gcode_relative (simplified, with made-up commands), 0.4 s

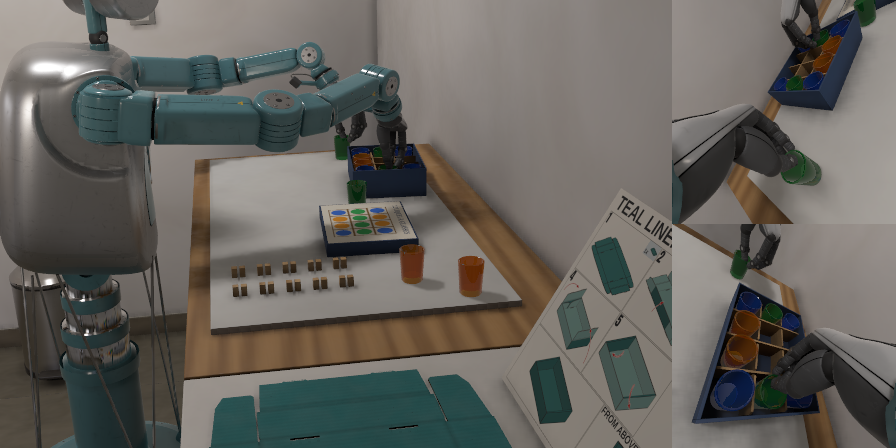R 677 -57 76, -5 -3 -100, 70 71 -6, 1, tips 15 39 124, 22 55 126, 4 54 125. L 668 232 72, 0 0 -100, -71 70 0, 5, tips 15 -37 124, 21 -56 126, 4 -57 125. Base. Camera 42 -1799 613, 26 90 -34, 96 -29 -3

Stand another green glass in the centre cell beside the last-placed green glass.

T1 G91 G1 X-0.5 Y-0.1 Z2.9 A0.0 B0.0 C0.0 S6.9
T1 M100 (thumb) -0.1 -4.0 0.1
T1 M100 (index) 0.1 4.5 0.1
T1 M100 (middle) 0.0 4.5 0.0
T2 G91 G1 X0.1 Y0.0 Z2.9 A0.0 B0.0 C0.0 S0.0
T2 M100 (thumb) 0.1 -3.2 0.1
T2 M100 (index) 0.0 2.5 -0.4
T2 M100 (middle) 0.0 2.5 -0.3
